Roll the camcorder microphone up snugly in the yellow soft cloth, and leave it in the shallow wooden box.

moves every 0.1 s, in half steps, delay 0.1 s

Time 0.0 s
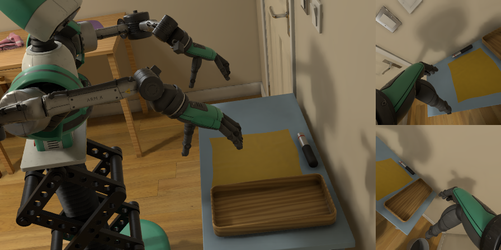C533 R488645446500600500598500519096t515488623i521606624m504606625r487607622l472604602e384592416 L490661555499600501402499481096t515512623i521394624m504394625r487393622l472396602e432634626

hold
B503500496
B510500487
B519500475
B527499465
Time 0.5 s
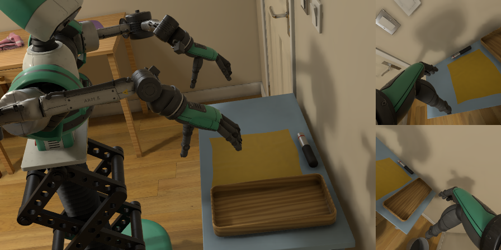C533 R488644443500600500599500515096t515488623i521606624m504606625r487607622l472604602e384592416 L493660551500600501401500484096t515512623i521394624m504394625r487393622l472396602e438634624

B533499457
B536499453
B535499452
B532499457
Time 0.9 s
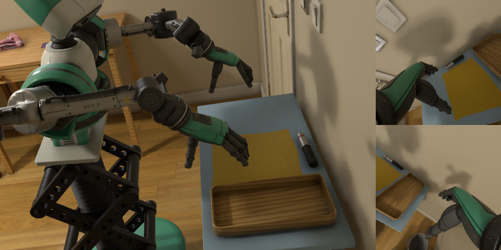C533 R491645430499600500600501503096t515488623i521606624m504606625r487607622l472604602e383592417 L510661537499600501400499497096t515512623i521394624m504394625r487393622l472396602e463634617

R496498499 B525499466
B517500478
hold
hold
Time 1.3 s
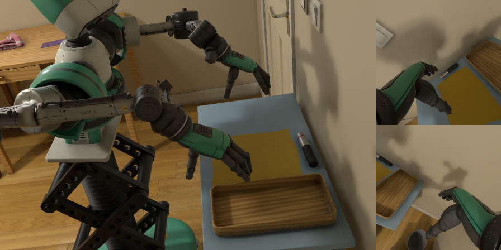C533 R491645423499600501600501496096t515488623i521606624m504606625r487607622l472604602e382592418 L517661528499600501400499504096t515512623i521394624m504394625r487393622l472396602e476634611

hold
hold
hold
hold
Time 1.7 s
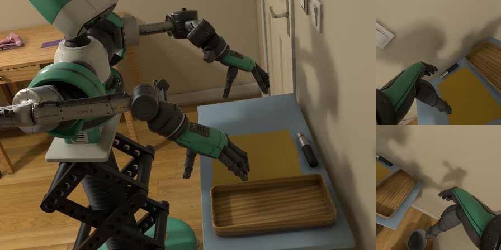C533 R490645423500600500600500496096t515488623i521606624m504606625r487607622l472604602e382592418 L516661528499600501400499504096t515512623i521394624m504394625r487393622l472396602e476634611

R500502500
R497512504502500502500e505508495
R499530508503500505500e510522485
R504554515503500508500e519538476
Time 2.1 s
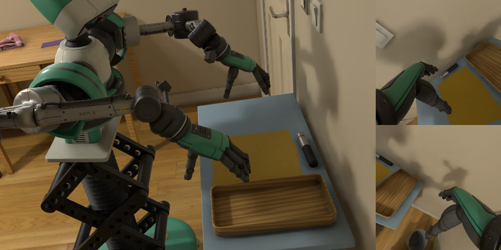C533 R490649425497600502600503496096t515488623i521606624m504606625r487607622l472604602e383594416 L516661528499600501400499504096t515512623i521394624m504394625r487393622l472396602e476634611

R507574525503500510500e528552472
R509592538504498513500e537566467
R513600554505498511500e545580466
R515604571503496510500e555586469
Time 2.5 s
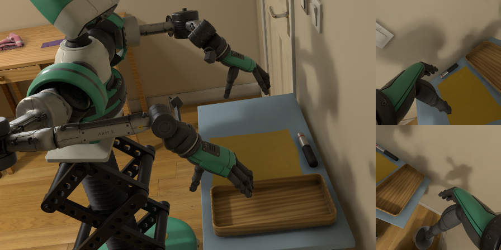C533 R492668433489599504599511497096t515488623i521606624m504606625r487607622l472604602e390606410 L516661528499600501400499504096t515512623i521394624m504394625r487393622l472396602e476634611

R518602587499494508500e566590477
R522594604497490506500e575590484
R524582616498490502500
R523568624497490495500
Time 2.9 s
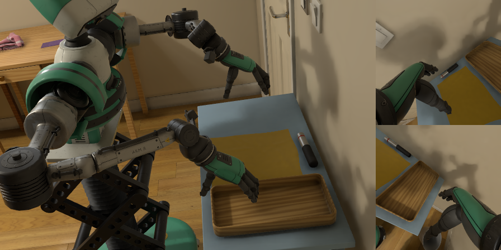C533 R496684451485599502599515502096t515488623i521606624m504606625r487607622l472604602e405625407 L516661528499600501400499504096t515512623i521394624m504394625r487393622l472396602e476634611

R521552626497488490500e579576515
R517536623498488488500e576562520
R515520615498490486500e569552524
R511512600500492486500e559544524
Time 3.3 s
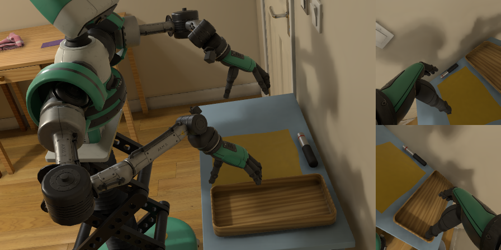C533 R500693476492600499599508509096t515488623i521606624m504606625r487607622l472604602e421639411 L516661528499600501400499504096t515512623i521394624m504394625r487393622l472396602e476634611

R507504582502492486500e545532522
R504500557501494490500e530522516
R500498532501498494500e517512510
R498500514
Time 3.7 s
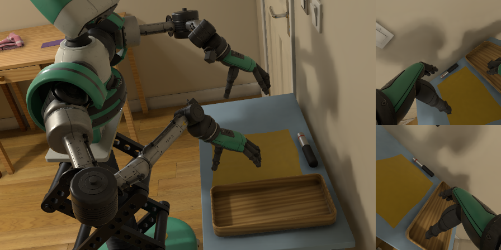C533 R501693488499600499599501513096t515488623i521606624m504606625r487607622l472604602e428644414 L516661528499600501400499504096t515512623i521394624m504394625r487393622l472396602e476634611

hold
hold
L502502500m500501500r500501500
R500498498t500506501i500494501m500494500r500494500l500496502 L512514500500500498500t500494501i500506501m500506500r500506500l500504502
